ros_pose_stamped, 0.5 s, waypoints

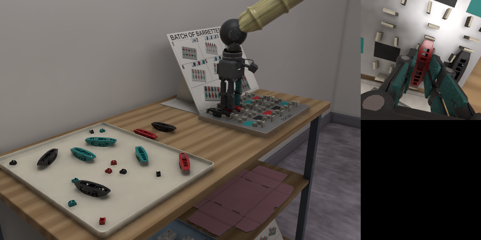R 658 -483 49, 0 0 -100, 10 99 0, 23. Base. Camera 157 535 411, 53 -77 -35, -82 -57 -1
pose: {position: {x: 0.6580, y: -0.4829, z: 0.0493}, orientation: {x: 0.052, y: 0.999, z: -0.001, w: 0.001}}
gripper: {position: 0.0228}
base: {forward: 0.0000, left: 0.0000, turn_left: 0.000}

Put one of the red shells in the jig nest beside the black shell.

pose: {position: {x: 0.6585, y: -0.4824, z: 0.0473}, orientation: {x: 0.048, y: 0.999, z: 0.000, w: 0.001}}
gripper: {position: 0.0400}
